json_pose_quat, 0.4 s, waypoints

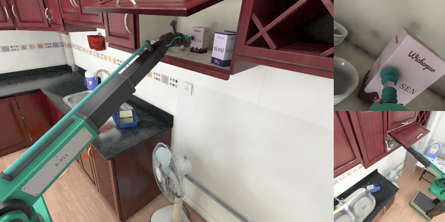R 1020 158 1579, 100 3 0, 2 -66 75, 0. Camera 159 -557 1705, 61 64 -47, 73 -68 3
{"arm": {"position": [1.020, 0.158, 1.579], "rotation": [0.283, 0.638, 0.303, 0.649], "gripper": 0.000}}

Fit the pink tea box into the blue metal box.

{"arm": {"position": [1.027, 0.157, 1.578], "rotation": [0.283, 0.639, 0.303, 0.648]}}
